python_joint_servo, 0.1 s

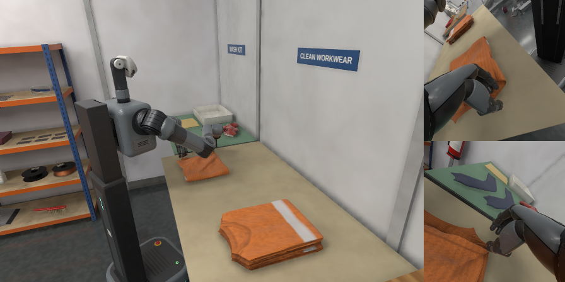R joints 45 25 -52 79 59 -47 -12, 636 31 46, 6 9 -99, 51 85 11, 26, tips 17 25 123, 25 68 124, 6 68 125, -15 69 121. L joints 38 64 -59 117 91 -62 -57, 429 139 40, 2 10 -99, 30 95 10, 27, tips 17 -25 124, 25 -68 124, 6 -68 124, -15 -68 121. Torso joints 687. Base. Camera -460 -1245 791, 60 70 -38, 74 -67 -6
right.servo_j([0.791, 0.435, -0.904, 1.371, 1.022, -0.819, -0.214])
right.gripper.move(0.026)
right.move_thumb(0.017, 0.025, 0.123)
right.move_index(0.025, 0.068, 0.124)
right.move_middle(0.006, 0.068, 0.125)
right.move_ring(-0.015, 0.069, 0.121)
left.servo_j([0.669, 1.110, -1.025, 2.038, 1.593, -1.088, -1.002])
left.gripper.move(0.027)
left.move_thumb(0.017, -0.025, 0.124)
left.move_index(0.025, -0.068, 0.124)
left.move_middle(0.006, -0.068, 0.124)
left.move_ring(-0.015, -0.068, 0.121)
torso.move(0.687)
base.move(0.000, 0.000, 0.000)

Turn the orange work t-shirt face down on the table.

right.servo_j([0.798, 0.429, -0.903, 1.368, 1.020, -0.824, -0.208])
right.move_thumb(0.017, 0.026, 0.123)
right.move_index(0.025, 0.069, 0.124)
left.servo_j([0.679, 1.121, -1.023, 2.037, 1.611, -1.092, -1.009])
left.move_index(0.026, -0.068, 0.124)
left.move_middle(0.006, -0.069, 0.125)
